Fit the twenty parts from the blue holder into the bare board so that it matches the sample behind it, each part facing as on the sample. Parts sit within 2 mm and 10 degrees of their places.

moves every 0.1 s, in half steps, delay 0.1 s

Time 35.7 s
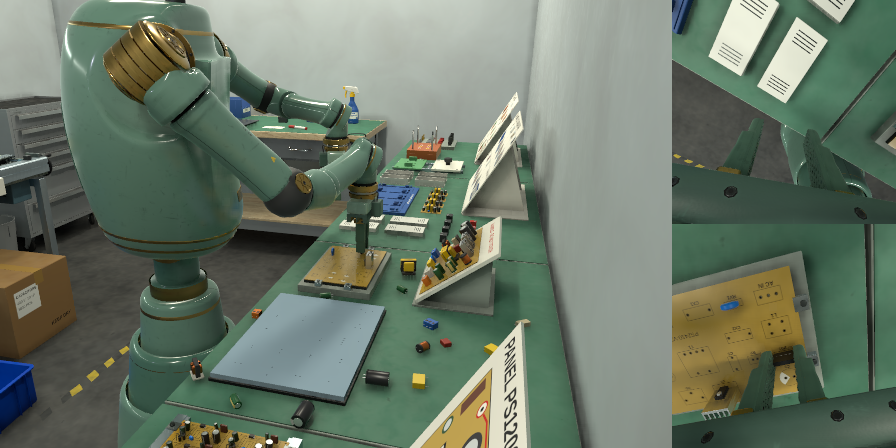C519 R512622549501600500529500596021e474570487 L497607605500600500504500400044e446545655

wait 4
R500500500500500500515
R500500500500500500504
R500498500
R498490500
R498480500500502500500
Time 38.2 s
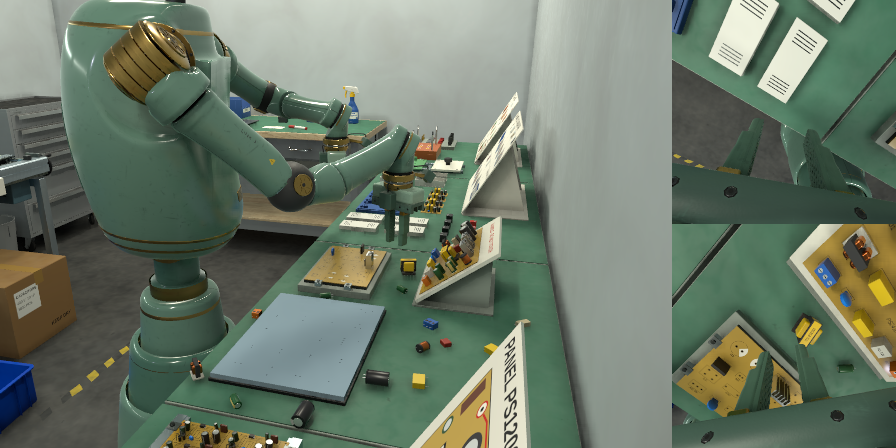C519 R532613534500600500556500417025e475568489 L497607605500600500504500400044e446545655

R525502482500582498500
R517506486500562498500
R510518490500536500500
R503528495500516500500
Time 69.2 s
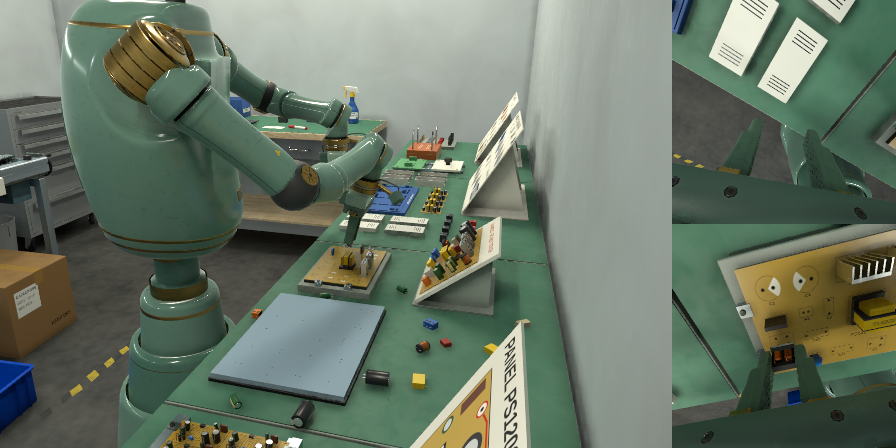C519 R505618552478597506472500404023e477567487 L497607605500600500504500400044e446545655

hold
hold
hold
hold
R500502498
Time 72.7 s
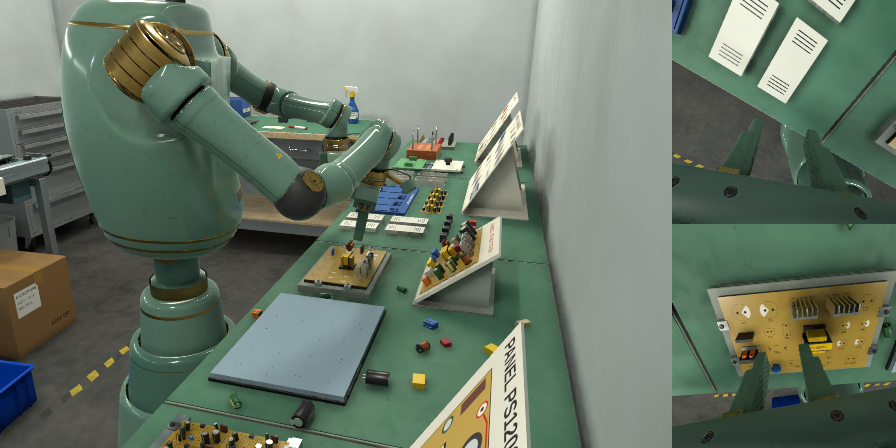C519 R511609530484598506490505401032e479568465 L497607605500600500504500400044e446545655

R528500375500468492500e481502410
R528502375501468494500e478500417
R528502375501468494500e473498422
R528500375500468492500e470498427
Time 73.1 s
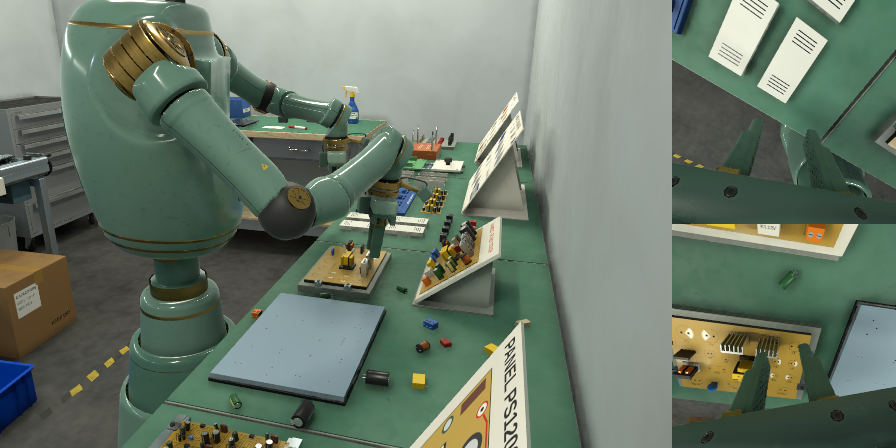C519 R517609505488599505513506401032e474568447 L497607605500600500504500400044e446545655

R528498375498468490500e469496433
R528500375498468492500e471494439
R529500377498468492500e470492445
R529504379498468492500e470494453
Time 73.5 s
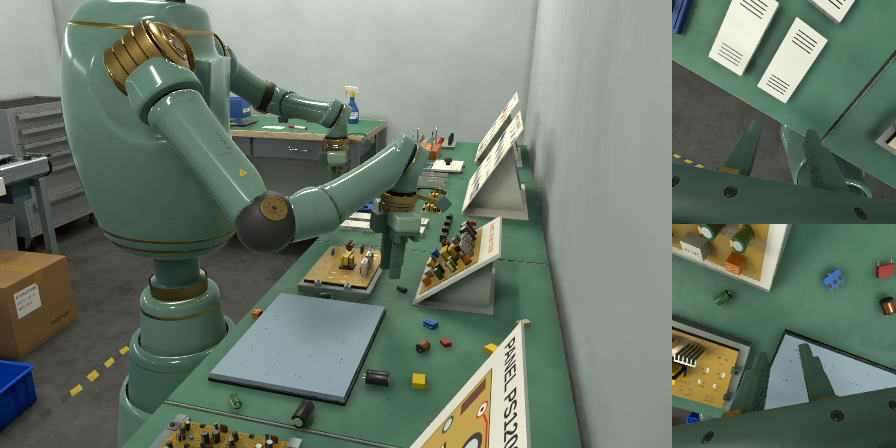C519 R523609478494600503536505407032e467567434 L497607605500600500504500400044e446545655

R529510379498468492500e471496459
R526528390496472493500e473502471
R520544412496478493500e476506485
R514554442497486495500e481510498
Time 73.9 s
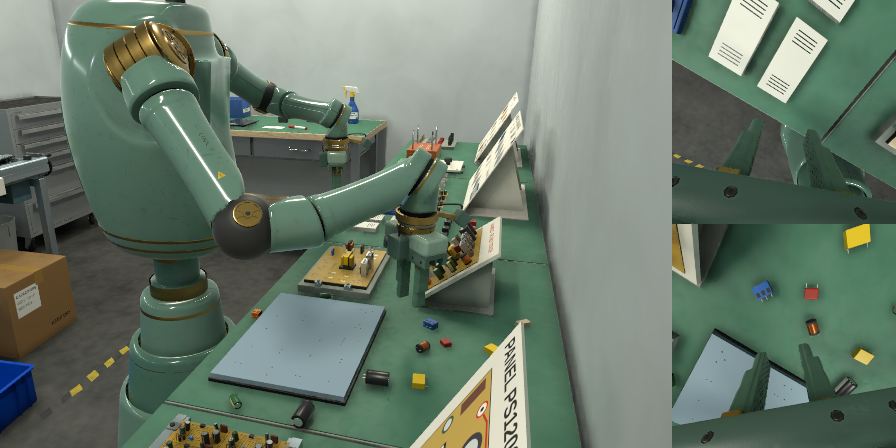C519 R529614455498600501555502416032e462567427 L497607605500600500504500400044e446545655

R506556470500492498500e488514509
R502544491
R500526500
R500510502
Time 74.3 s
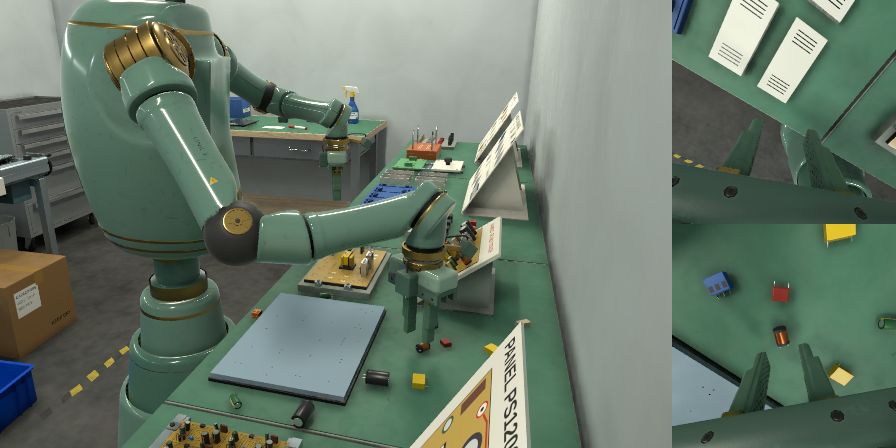C519 R531624449499600501559501419032e460569429 L497607605500600500504500400044e446545655

hold
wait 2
R498500500
hold
R500502500
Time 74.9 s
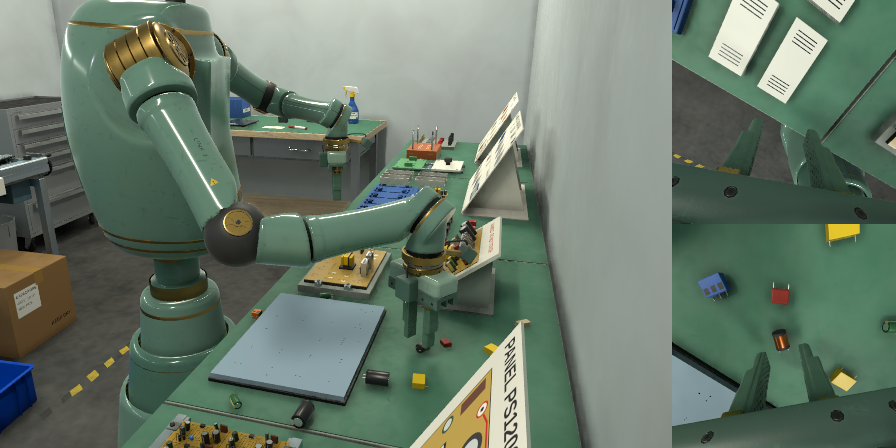C519 R530625449500600501559501419032e460569429 L497607605500600500504500400044e446545655

R500504500500498500500
R498508500
R498510500500498500500
R498510500
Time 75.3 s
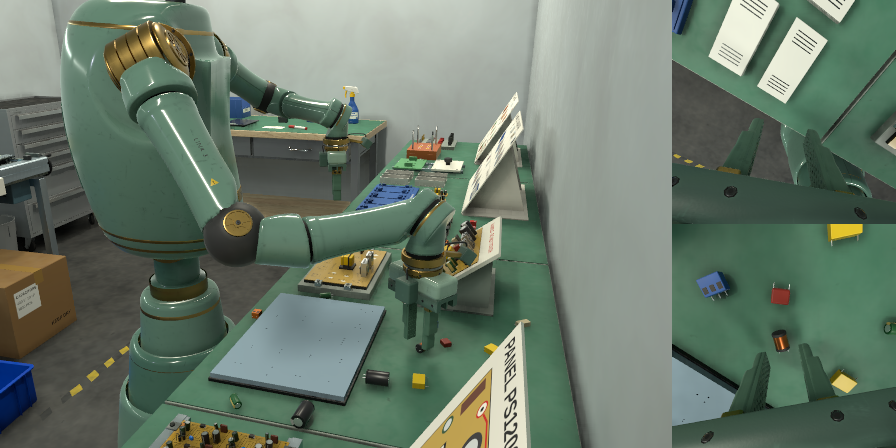C519 R530626449500600501560501420032e460570429 L497607605500600500504500400044e446545655

R500510500
R500510500
R500510500
R498510500
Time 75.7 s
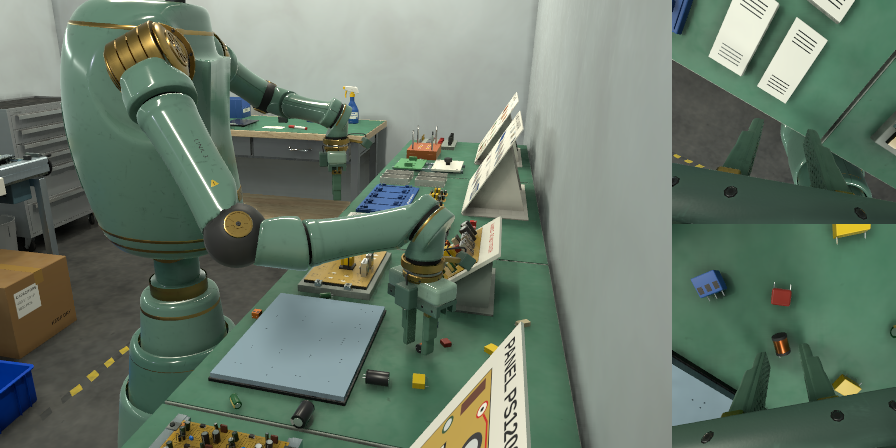C519 R530628449500600501560501420032e460570430 L497607605500600500504500400044e446545655

R498510500
hold
hold
hold
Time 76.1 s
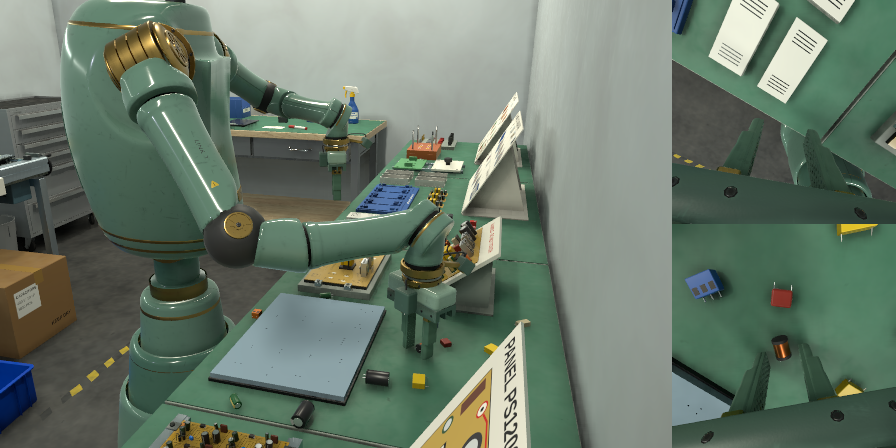C519 R530630449500600501560501420032e460571431 L497607605500600500504500400044e446545655

R500500500500500500478
hold
hold
hold
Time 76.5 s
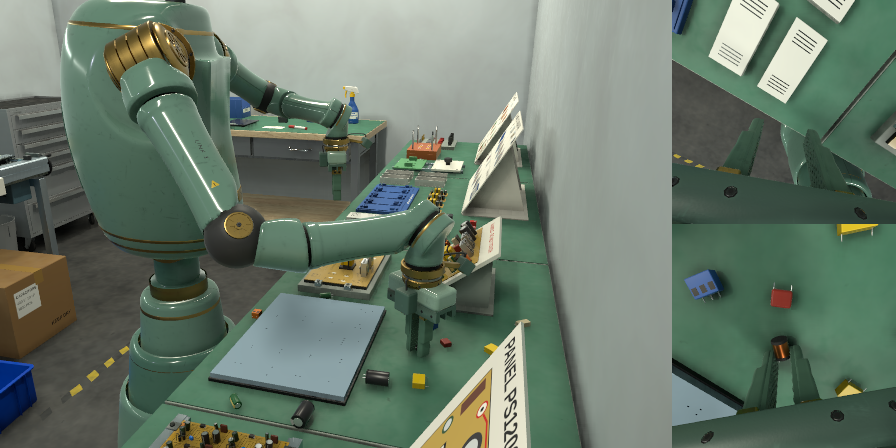C519 R530630449500600501560501420015e460571431 L497607605500600500504500400044e446545655

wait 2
R498490500 L500498492498500500484
R497480505502498500500 L499498478494500499500
R486468521508488500500 L500498445487500499500
R472462543518476500500 L500496412479500498500
R456466573532462497500 L502492383473500500500
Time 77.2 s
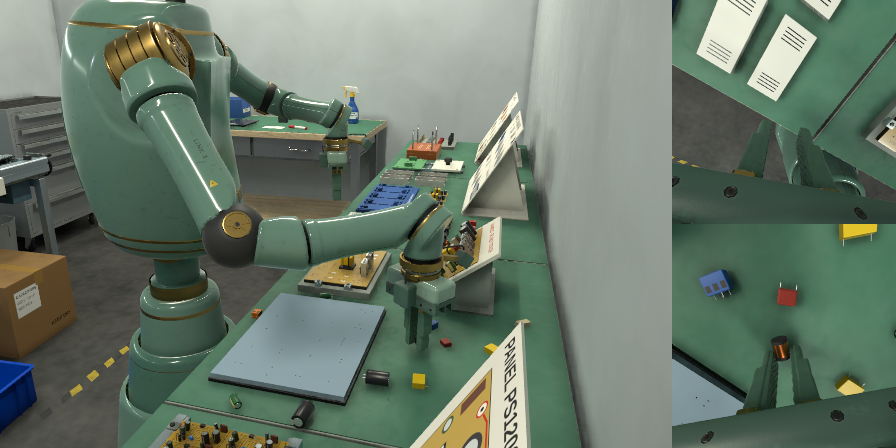C519 R529625452500600504565503424015e458570428 L497607597500600494504494400028e449548652

R442470600543448493500 L502492367469500498500
R433472615549442490500e451524498 L502492358467500497500
R428470622552440485500e447532509 L500492357465500497500
R428468622555442478500e443534518 L502490358465500499500
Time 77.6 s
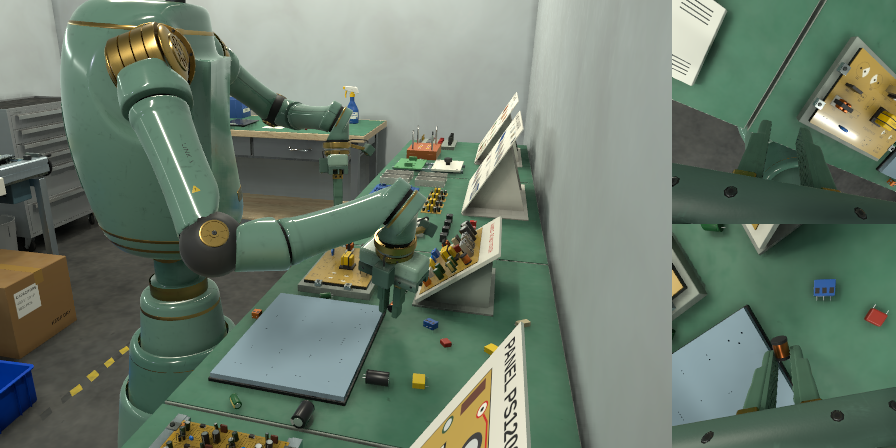C519 R517619472499594534588517455015e448575427 L498605569501596472504472404028e456557642

R429468619553444472500e440536525 L503488360465500499500
R436470610549452471500e444536533 L502488358465500497500
R446474591541462473500e452532535 L501488361465500497500
R464482561529474482500 L501488361465500497500
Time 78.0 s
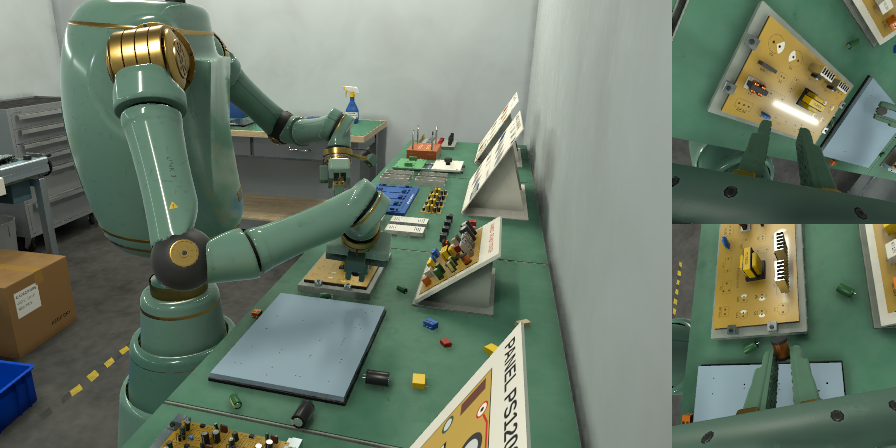C519 R503613496498577563600507495014e437582433 L498603540501587450504450413028e461568626

R480490531516486490500 L502488365467498497500
R492494512 L502492385471498498500e493540422
L502494412477500499500e490532437
R500500502500500498500 L500500445485500497500
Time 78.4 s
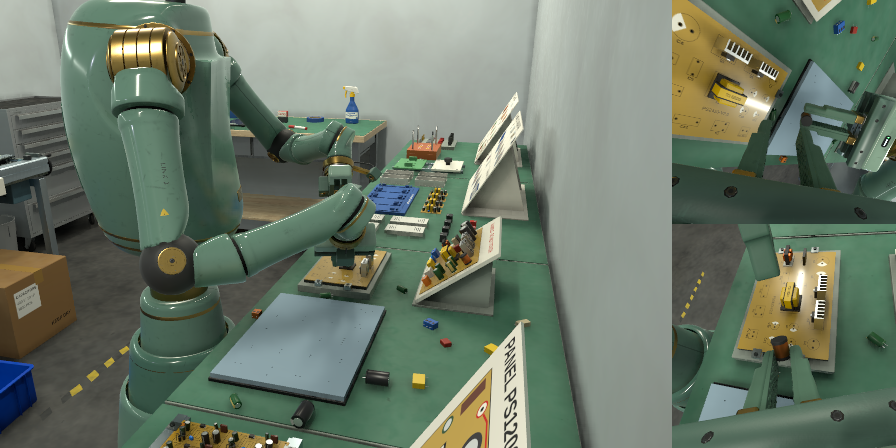C519 R499610502497570571600500504014e435583435 L499601514502574433504433426028e461575610

R500500500 L502504471
L501506487
L501504494
hold
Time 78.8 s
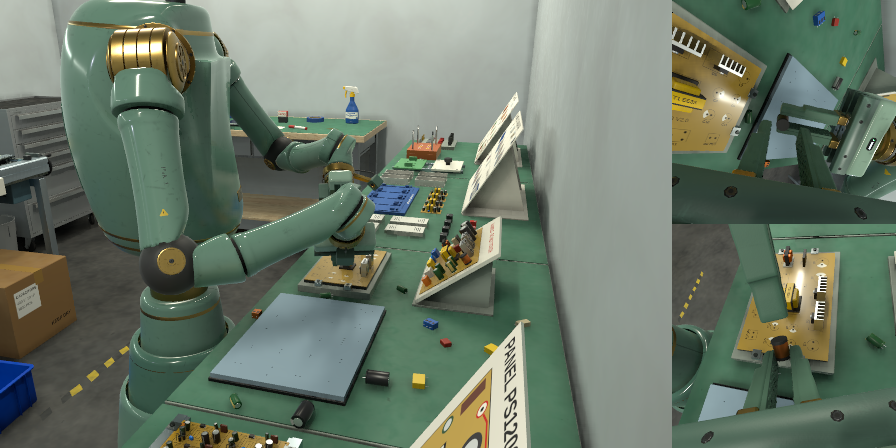C519 R499610502497570571600499504014e434583435 L499602508503571429503429429028e460577607

hold
hold
L498502500
L498504498498500502500
L497504497
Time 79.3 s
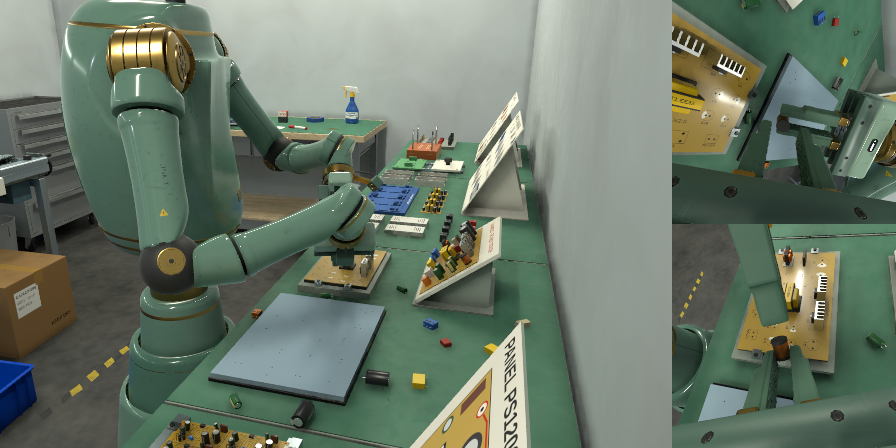C519 R499611502497570571600499504014e434583435 L499603508503571429504429430028e460577607

L499504494
L498506492
L498508492498500500500
L496508493
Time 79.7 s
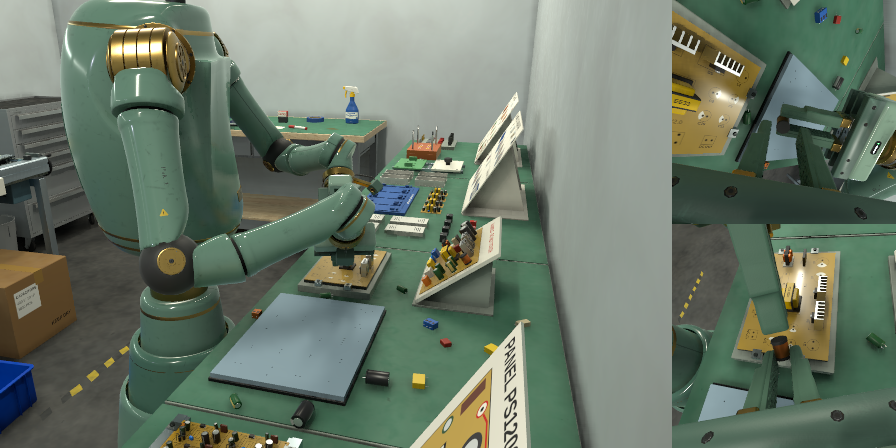C519 R499611502497570571600499504014e434583435 L498604506502570429504429430028e459578606

L496508493
L498508492500500502500
L498508492
L498506492
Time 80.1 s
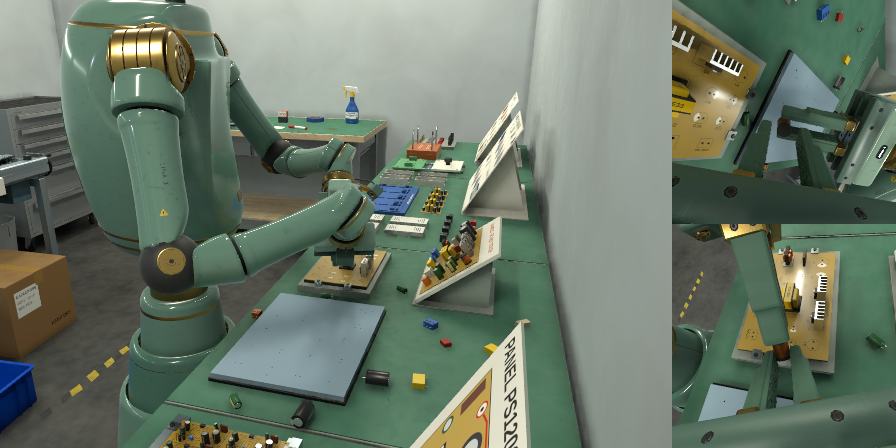C519 R499611502497570571600499504015e434583435 L498606505501570428505428430028e459578604

L499506494
L499506494
L499506494
L499504494
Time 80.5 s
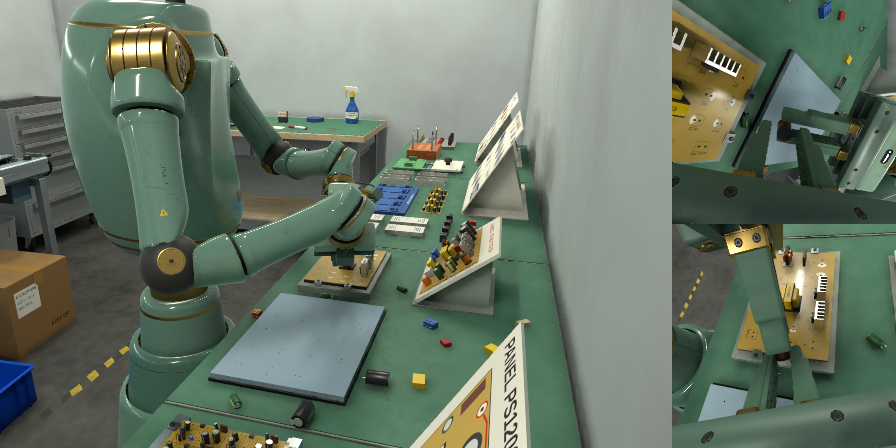C519 R499611502497570571600499504015e434583435 L498607503501570428505428430028e459579603

L499504496
L500502498
hold
L500498500
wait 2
L500498500500500500481
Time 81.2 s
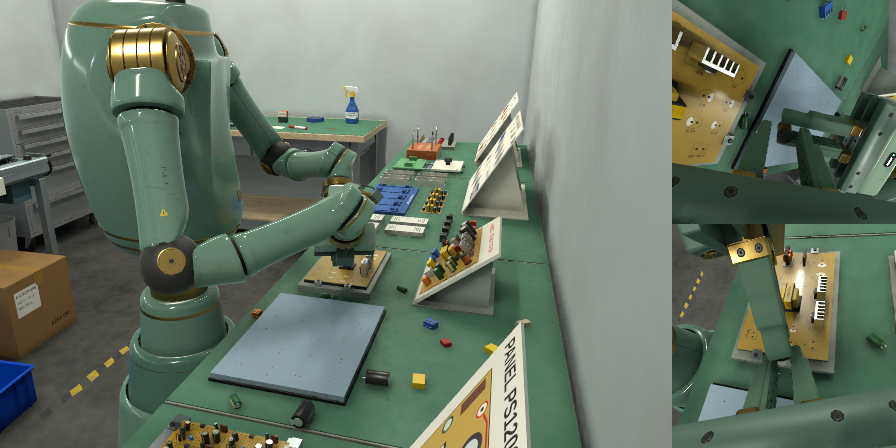C519 R499611502497570571600499504015e434583435 L498608503501570428505428430028e459579602

hold
hold
hold
hold
L500500500500500500504
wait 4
R498500500500500500514
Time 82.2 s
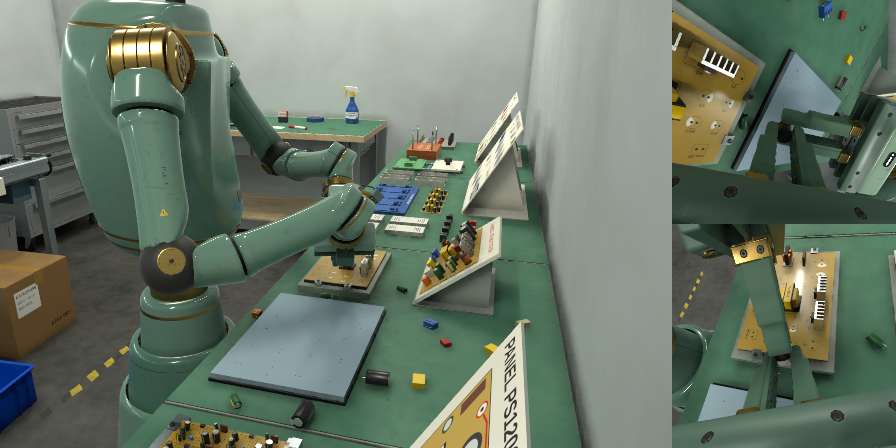C519 R499611502497570571600499504015e434583435 L498608503501570428505428430015e459579602

R498500500500500500510
hold
hold
R500498498 L498498500
R501494494 L498496502
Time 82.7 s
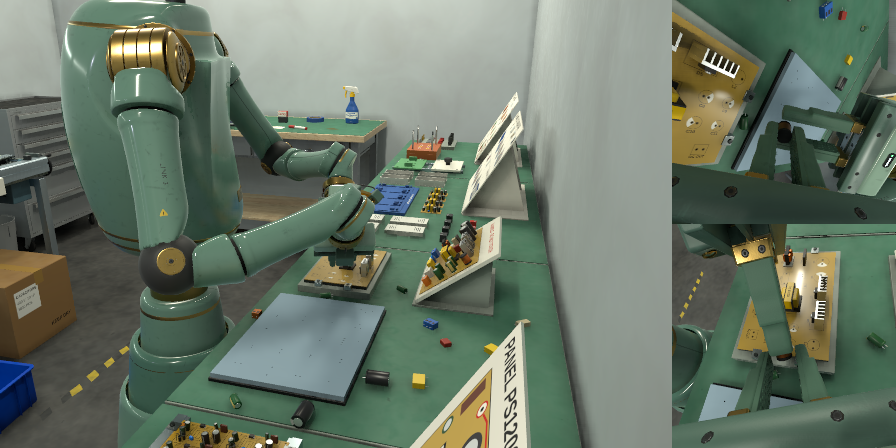C519 R499611502497570571600499504025e434583435 L498608503501570428505428430015e459579602

R502490479496500501500 L499496506503504495500
R503488454485500499500 L502496508509514486500
R506488423471500498500e516466450 L506498509517528474500
R511492387454500497500e523452434 L511502506527546462500
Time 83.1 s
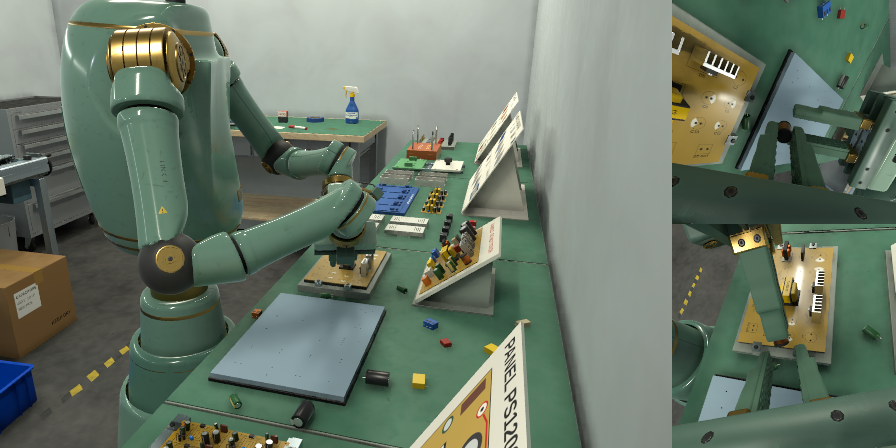C519 R500609495498575566600499504025e436579428 L498607504502573431495431427015e462577603

R513496362442500498500e527440427 L513508503533560454500
R514498348434500498500e525432427 L513510503537570453500
R513494350436500497500e522434438 L514510507537574455500
R512492365442500498500e517444453 L514508507539578461500
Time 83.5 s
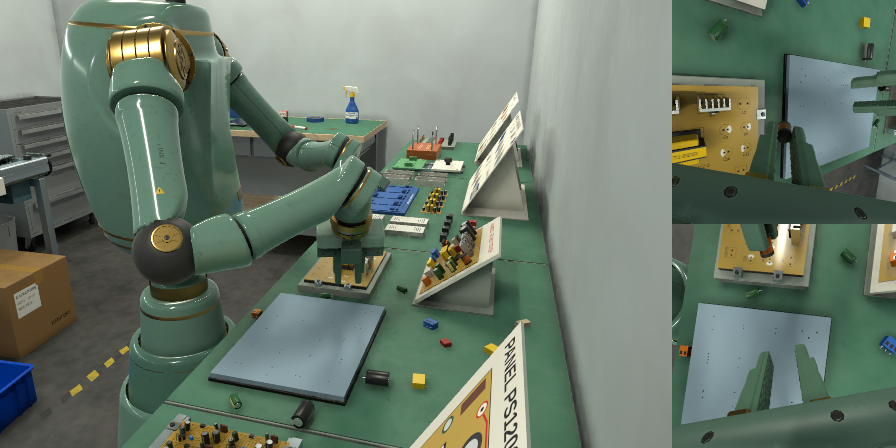C519 R503608466500595530600499504025e440566414 L501609505500586449443458429015e473569597

R509494392453500500500e514460468 L513508505540580465500
R508496431469500498500 L515506505539582471500
R503498467484498499500 L514506507538584478500
R499498488 L514506507537584484500
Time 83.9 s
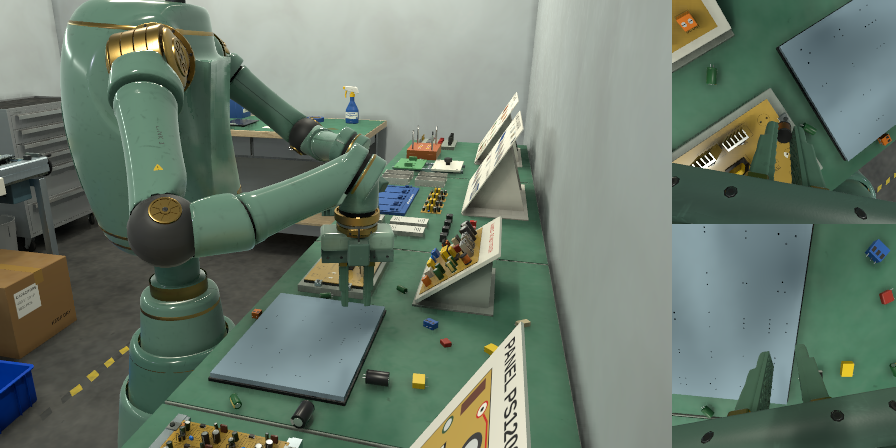C519 R504607447501600502600499504025e442560409 L504611506500597475405491469015e481559587

R499498496498500500500 L512506508534580489500
L509504506529566492500
L507506505522548495500
L504518501512528499500
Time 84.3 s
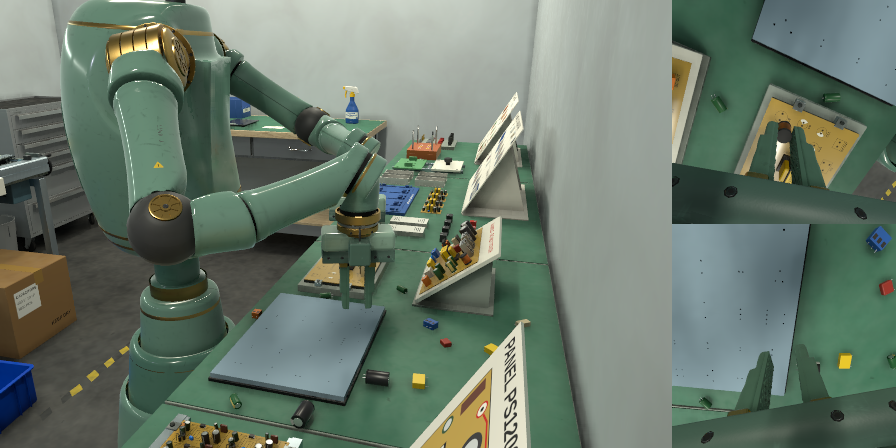C519 R504607446500600501600500505025e442560409 L507612507499600497402500521015e484553576

L502524502504512499500
L500522500
L498514500500500500500
hold
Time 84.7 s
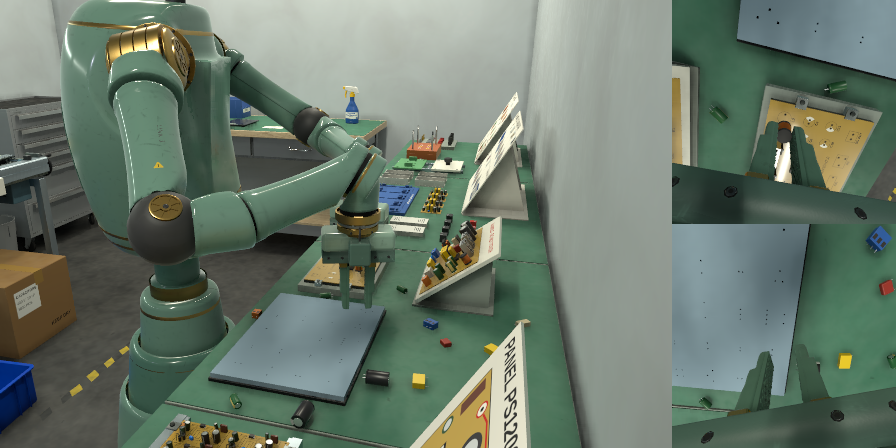C519 R504607446500600501600500505025e442560409 L507617508499600501404499529015e483555574

hold
hold
L500500502
L500502502
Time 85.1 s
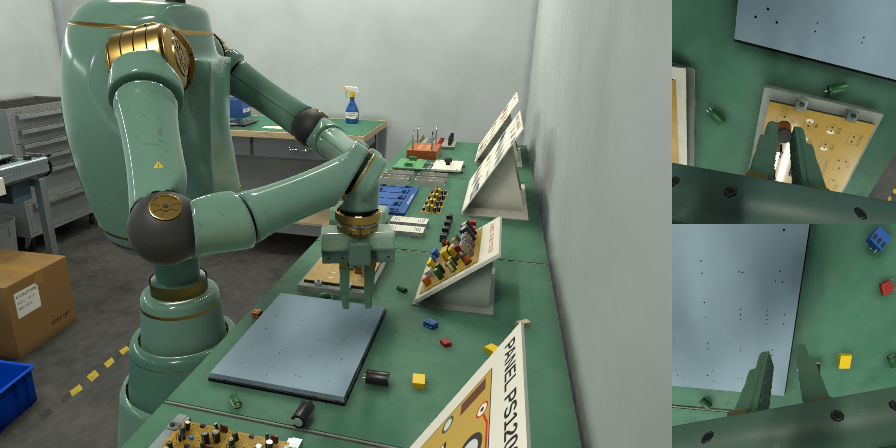C519 R504607446500600501600500505025e442560409 L507617508499600501404499529015e482555574

L500506502
L500510502
L500510500
L498510500
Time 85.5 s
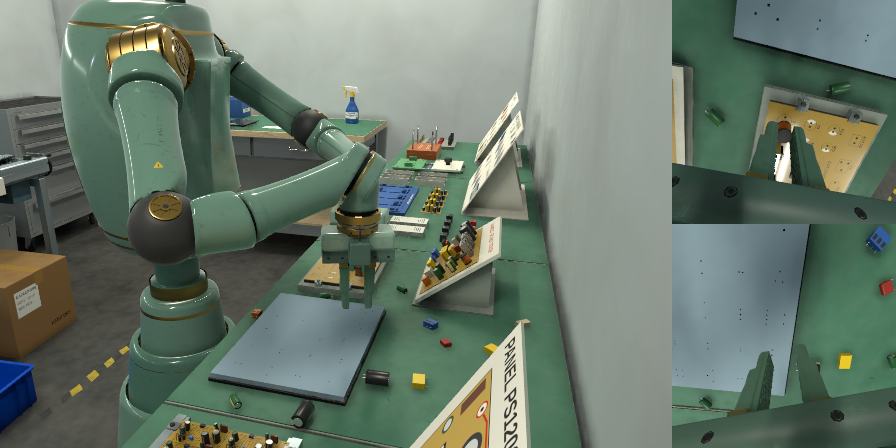C519 R504607446500600501600500505025e442560409 L507619508499600501404499529015e482556574

L498510500
L500508500
L500504500
L500504500
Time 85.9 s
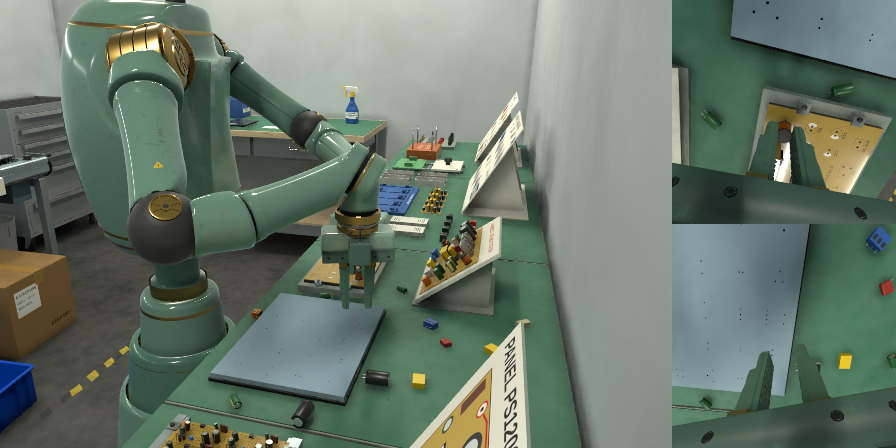C519 R504607446500600501600500505025e442560409 L507621508499600501404499529015e481556574

L498506500
L500500500
L498500500
hold
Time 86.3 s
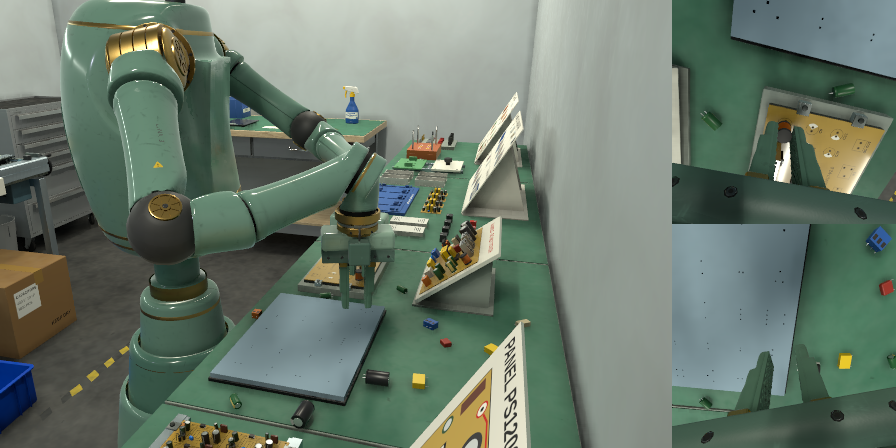C519 R504607446500600501600500505025e442560409 L507621508499600501404499529015e481556574

hold
hold
L500498500
L500498500
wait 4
L500502500
hold
